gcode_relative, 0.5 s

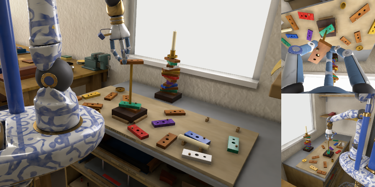R 371 154 289, 16 -7 -99, 29 96 -2, 25, tips 0 -39 148, 7 9 147, -7 9 147. Base. Camera -49 -721 499, 48 80 -36, 87 -49 5

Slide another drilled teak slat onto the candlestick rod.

G91 G1 X0.2 Y0.1 Z-1.2 A0.0 B0.0 C0.0 S10.7
